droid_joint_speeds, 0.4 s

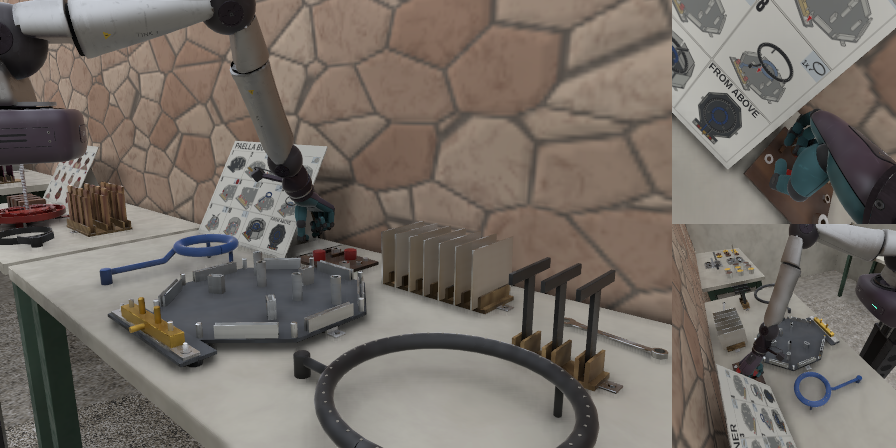R joints 10 80 29 80 25 -7 -71, 630 156 866, 0 0 -100, 83 56 0, 11, tips 18 28 107, 18 65 108, 6 43 74, -10 40 66, -22 39 60. Torso joints 882. Base. Camera 157 -1024 1189, 41 89 -22, 91 -42 -2

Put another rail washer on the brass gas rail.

[0.02, 0.08, 0.02, -0.04, -0.04, -0.02, -0.02, 0.88, 0.000, 0.000, 0.000, 0.000, 0.000, 0.000, 0.000, 0.000, 0.000, 0.000, 0.000, 0.000, 0.000, 0.000, 0.000, 0.000, 0.000, 0.000, 0.000]
